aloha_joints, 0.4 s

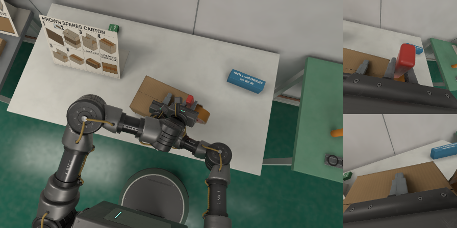R joints 67 -1 -98 82 1 -90 -80, 657 48 207, 92 -13 -36, -14 -99 0, 0. L joints 114 -2 -106 101 -66 -32 7, 606 -64 375, 76 -23 -61, -18 -97 14, 22. Torso joints 791. Base. Camera 346 -51 1271, 21 6 -98, 27 -96 0
[1.988, -0.031, -1.843, 1.767, -1.158, -0.557, 0.122, 0.20, 1.178, -0.011, -1.714, 1.436, 0.022, -1.577, -1.393, 0.00, 0.791, 0.000, 0.000, 0.000]

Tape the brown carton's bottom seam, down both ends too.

[2.016, -0.038, -1.832, 1.758, -1.189, -0.521, 0.113, 0.00, 1.179, -0.015, -1.732, 1.426, 0.024, -1.573, -1.384, 0.00, 0.790, 0.000, 0.000, 0.000]
